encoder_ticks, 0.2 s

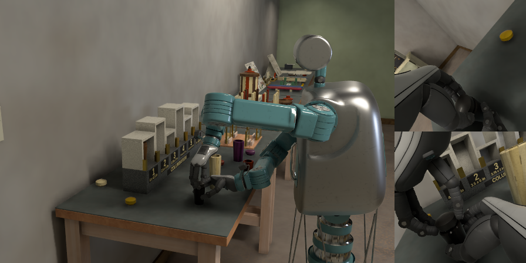R joints 48 -11 -90 83 -35 -82 159, 469 199 26, 59 71 -39, 77 -64 1, 33, tips 16 22 124, 21 70 125, 5 70 125. L joints 112 26 -116 109 81 -102 161, 472 203 68, -1 0 -100, -18 -98 0, 31, tips 14 -23 124, 21 -70 125, 4 -69 125. Torso joints 239. Base. Camera 42 1526 612, 31 -92 -25, -95 -32 1
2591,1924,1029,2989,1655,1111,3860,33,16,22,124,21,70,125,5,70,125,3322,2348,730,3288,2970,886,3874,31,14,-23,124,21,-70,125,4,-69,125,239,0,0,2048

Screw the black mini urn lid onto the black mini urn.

2591,1924,1029,2988,1655,1112,3861,18,15,37,121,21,62,123,4,63,123,3334,2372,713,3350,2895,919,3789,16,16,-36,121,21,-63,123,5,-65,124,239,0,0,2048
